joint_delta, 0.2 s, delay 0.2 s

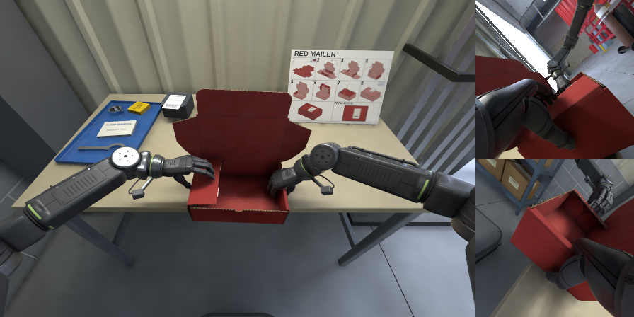R joints 66 50 -86 97 102 -52 -54, 473 -133 795, 2 0 -100, 0 100 0, 5, tips 13 32 103, 18 49 105, 3 50 104, -10 49 101, -23 52 92. L joints 42 52 -55 97 133 -49 -80, 474 105 871, 5 -60 -80, -8 80 -60, 69, tips 12 7 104, 18 -75 105, 3 -73 105, -10 -73 102, -23 -75 92. Torso joints 668. Base. Head 0 47. Camera 132 1 1337, 68 0 -73, 0 -100 0

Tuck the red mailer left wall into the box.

R495499500495503503492495t501516494i500492497m500498499r500499500l500500500 L627490389527311480691486t501489502i500500501m500504500r500502500l500503500 B500500500 E499500
